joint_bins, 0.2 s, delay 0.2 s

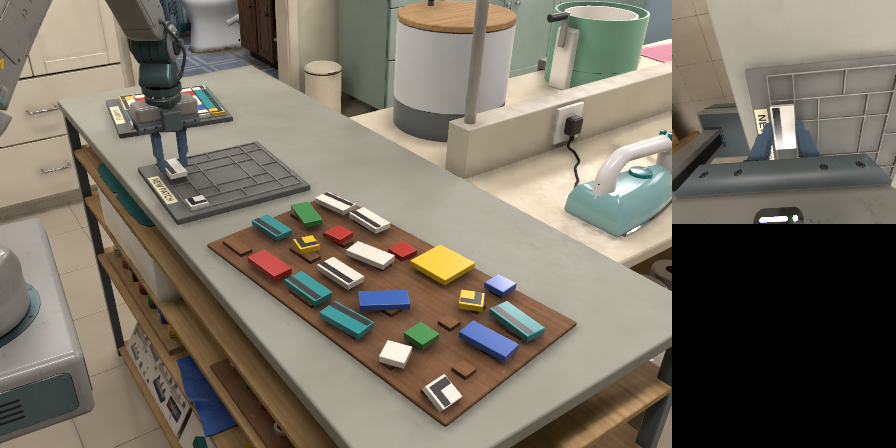R joints -39 40 12 100 -13 41 -34, 415 390 45, 0 0 -100, 100 3 0, 31. Torso joints 533. Base. Camera 158 -732 561, 41 76 -51, 88 -48 0

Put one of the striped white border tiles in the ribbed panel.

128 129 128 128 128 127 128 1 128 128 128 128
